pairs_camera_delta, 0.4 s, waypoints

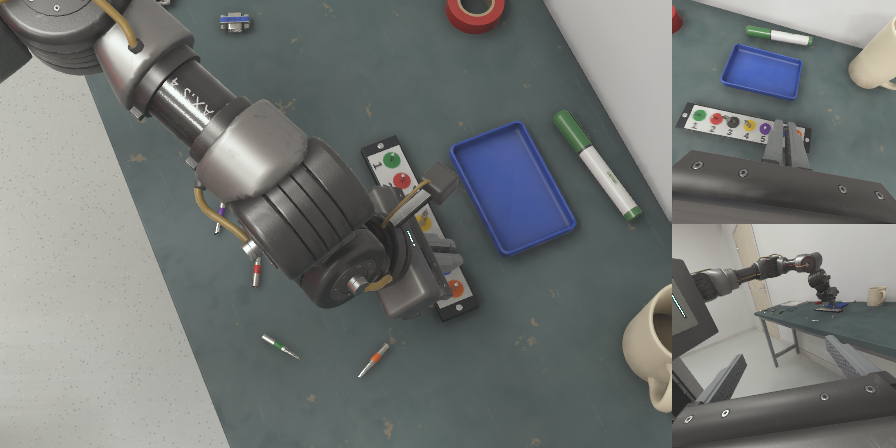R -294 486 730, 17 -89 42, 98 17 -5, 110. L 104 30 1025, 54 5 84, 40 86 -31, 6. Camera 1012, 3 -36 -93

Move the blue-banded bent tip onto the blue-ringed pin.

R: position x=+0 y=+0 z=+0 | L: position x=+0 y=+3 z=+7 rotation rx=+0.0 ry=+0.1 rz=+0.0 grip=-6
